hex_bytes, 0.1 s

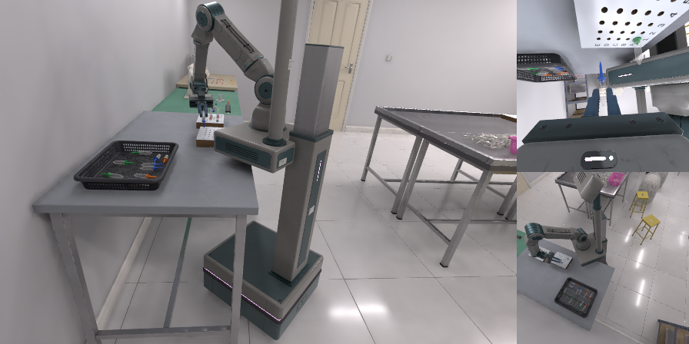R -228 319 1258, 28 43 -86, 95 -1 30, 13. Base. Camera 465, 3 43 90, 100 -8 0

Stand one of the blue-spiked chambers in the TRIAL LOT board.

85080382C800800800EB7800800800
